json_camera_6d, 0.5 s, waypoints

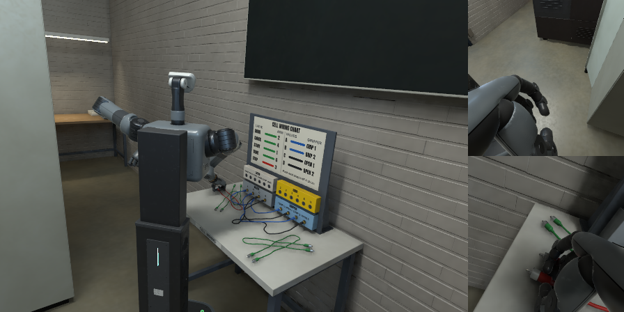R -109 243 2049, -13 82 56, 90 -14 41, 5, tips 17 31 108, 25 60 109, 6 43 74, -13 40 66. L -620 53 1808, -44 72 54, 25 -47 84, 8, tips 17 -29 107, 25 -64 108, 6 -43 74, -13 -40 67. Base. Camera 807, 6 -96 -27
{"right": {"position": [-0.109, 0.243, 2.049], "rotation": [-0.412, -0.556, 0.722, 0.902, -0.137, 0.410], "gripper": 0.005, "thumb": [0.017, 0.031, 0.108], "index": [0.025, 0.060, 0.109], "middle": [0.006, 0.043, 0.074], "ring": [-0.013, 0.040, 0.066]}, "left": {"position": [-0.620, 0.053, 1.808], "rotation": [-0.864, -0.504, -0.026, 0.252, -0.475, 0.843], "gripper": 0.008, "thumb": [0.017, -0.029, 0.107], "index": [0.025, -0.064, 0.108], "middle": [0.006, -0.043, 0.074], "ring": [-0.013, -0.040, 0.067]}, "base": [0.000, 0.000, 0.000]}

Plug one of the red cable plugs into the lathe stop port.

{"right": {"position": [-0.115, 0.245, 2.048], "rotation": [-0.377, -0.560, 0.738, 0.897, -0.023, 0.441], "gripper": 0.000, "thumb": [0.018, 0.035, 0.106], "index": [0.025, 0.053, 0.107], "middle": [0.006, 0.043, 0.074], "ring": [-0.013, 0.040, 0.065]}, "left": {"position": [-0.620, 0.053, 1.808], "rotation": [-0.864, -0.504, -0.026, 0.252, -0.475, 0.843], "gripper": 0.008, "thumb": [0.017, -0.029, 0.107], "index": [0.026, -0.063, 0.108], "middle": [0.006, -0.043, 0.075], "ring": [-0.013, -0.040, 0.067]}, "base": [0.000, 0.000, 0.000]}
